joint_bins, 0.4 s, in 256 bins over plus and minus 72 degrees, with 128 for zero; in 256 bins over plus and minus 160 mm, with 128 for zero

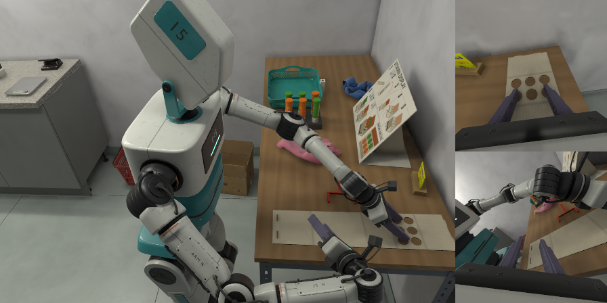R joints 50 24 -37 61 -63 102 -36, 459 -67 134, -43 86 -28, 67 9 -74, 45. L joints 70 5 -83 54 -149 62 69, 722 62 17, 67 9 -74, 13 -99 0, 68. Torso joints 387. Base. Camera 418 -765 966, -23 75 -63, 97 23 -8

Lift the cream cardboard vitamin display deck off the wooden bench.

128 128 128 128 128 128 128 90 128 128 128 128 128 128 128 59 128 128 128 128
